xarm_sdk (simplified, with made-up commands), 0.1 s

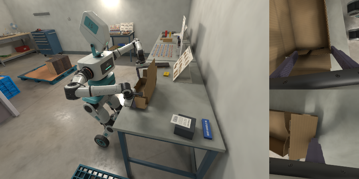R 482 -231 48, -1 41 -91, 2 -91 -41, 0. L 454 150 78, 20 -13 -97, -98 -2 -20, 111. Base. Camera 783 -888 699, -33 76 -57, 93 36 -6
right.set_servo_cartesian([481.7, -231.3, 48.3, -155.6, 0.0, 1.1])
right.set_gripper_position(0)
left.set_servo_cartesian([453.8, 150.0, 78.3, -168.4, -7.5, -90.6])
left.set_gripper_position(740)
base.move(0.0, 0.0, 0.0)

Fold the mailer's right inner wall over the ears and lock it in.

right.set_servo_cartesian([484.1, -218.0, 64.3, -149.9, 0.2, 1.0])
right.set_gripper_position(2)
left.set_servo_cartesian([447.3, 154.7, 53.5, -174.5, -7.0, -89.3])
left.set_gripper_position(732)
